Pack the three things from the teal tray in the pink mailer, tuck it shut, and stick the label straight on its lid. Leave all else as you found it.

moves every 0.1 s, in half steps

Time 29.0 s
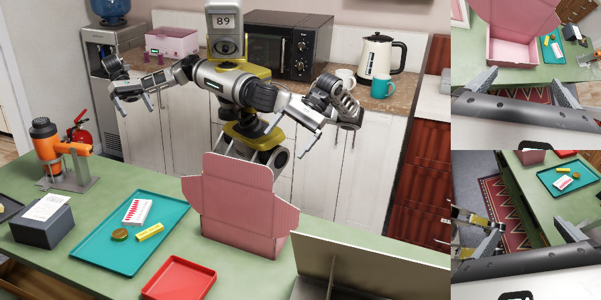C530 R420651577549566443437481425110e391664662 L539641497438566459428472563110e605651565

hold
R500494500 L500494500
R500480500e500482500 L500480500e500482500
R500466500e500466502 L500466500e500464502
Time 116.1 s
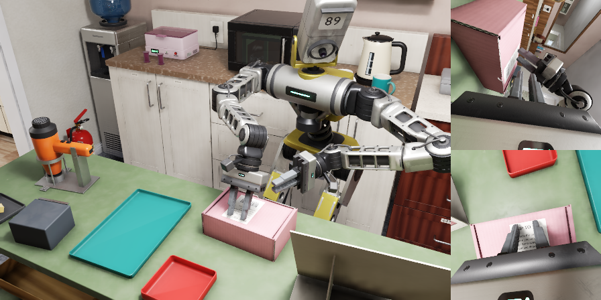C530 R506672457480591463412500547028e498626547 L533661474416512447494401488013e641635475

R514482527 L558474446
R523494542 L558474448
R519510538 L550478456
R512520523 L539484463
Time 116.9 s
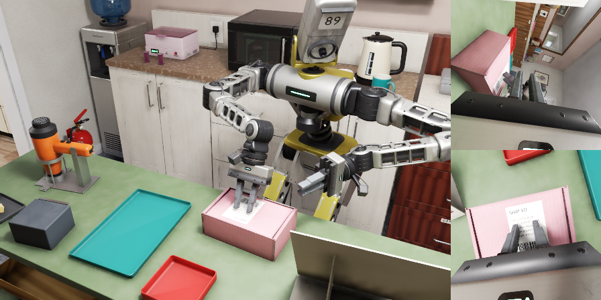C530 R511673465480590462412500547028e491625551 L548655461416512448494401488013e664632489

R502496502
R505486508
R514482527
R523492544
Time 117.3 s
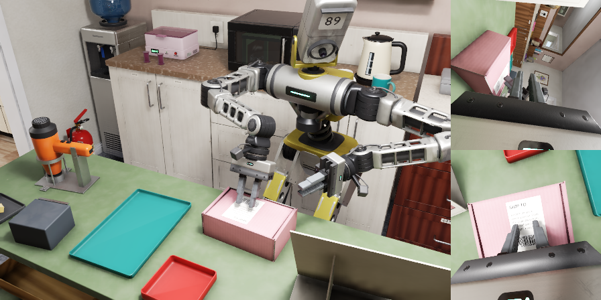C530 R513671469480591463412500547028e489624552 L547655461416512448494401488013e664632489

R519508538
R512520521
R505520510
R502514504
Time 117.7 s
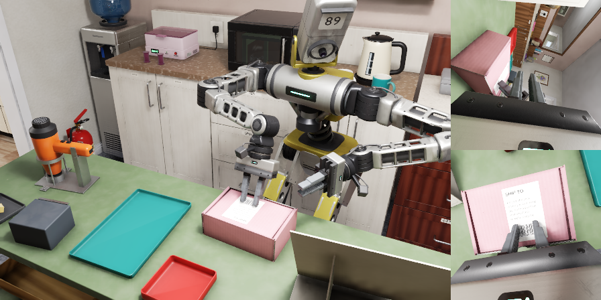C530 R515674473480590462412500547028e486624554 L547655461416512447494401488013e664632489

hold
R500506500
R500496502
R502482504
R502466502
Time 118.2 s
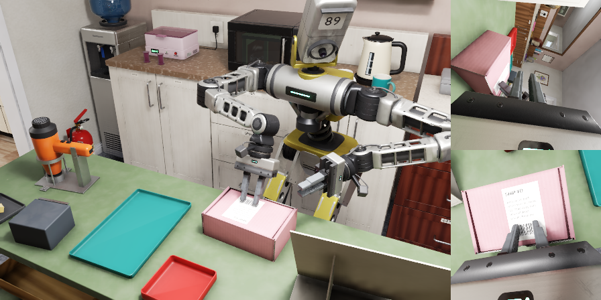C530 R515672474480591463412500547028e486624554 L547655461416512448494401488013e664632489

R502462502
R502474502
R502486502
hold
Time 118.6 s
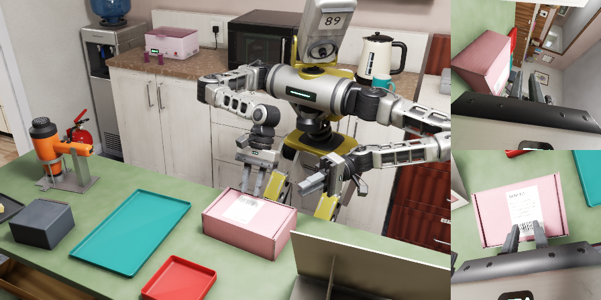C530 R516666474480591463412500547028e486621554 L547655461416512448494401488013e664632489

hold
hold
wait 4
R495492510500498500540 L504492498500500500540
R486480521498494500540 L508486497500500500540
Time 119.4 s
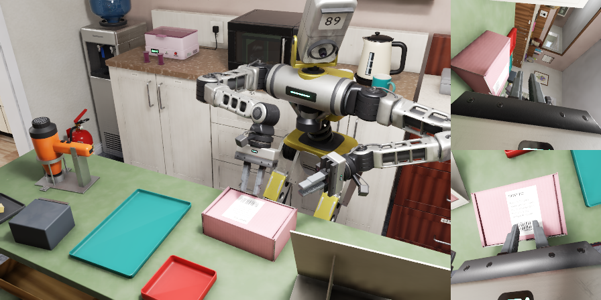C530 R515665476480591463411500546043e485620555 L548654461416512447494401488028e664632490

R475460538496488502540 L512480495500500500540
R468446554496482502540 L515478491500500500540
R465438561496480502540 L517476491500500500540
R465442561496480502513 L517476491500500500528
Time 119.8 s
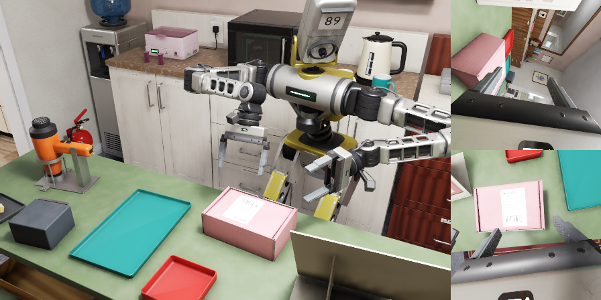C530 R508654487484589457406500534110e474616566 L551649460416512448494401488107e668632493

R474456546498484502500 L517476491
R484474529500490500500 L515476491
R493488511500496500500 L515480491
R498496504 L513482493
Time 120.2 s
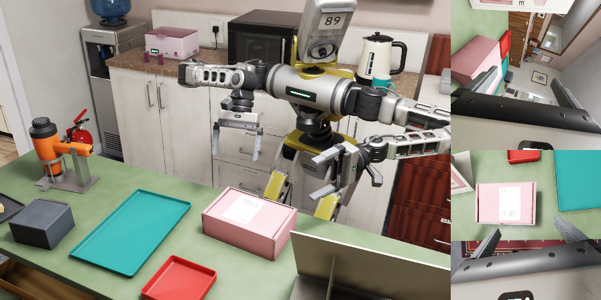C530 R505649493487588455404500528110e469614573 L554644458416512448494401488110e672632497

hold
hold
hold
L500500500
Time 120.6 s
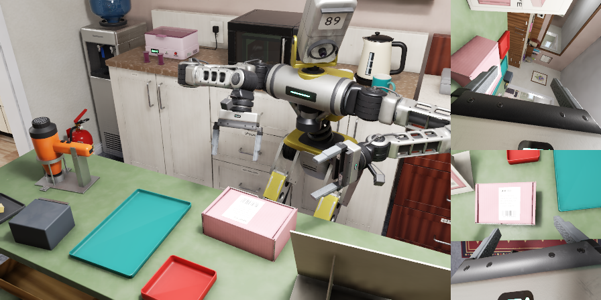C530 R505649493487588455404500528110e469614573 L555644458416512448494401488110e672632498

hold
hold
hold
hold
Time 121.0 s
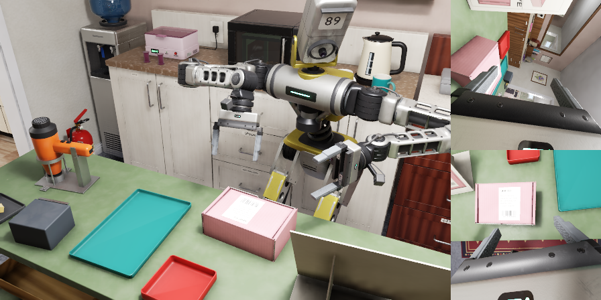C530 R505649493487588455404500528110e469614573 L555643458416512448494401488110e672632498

done
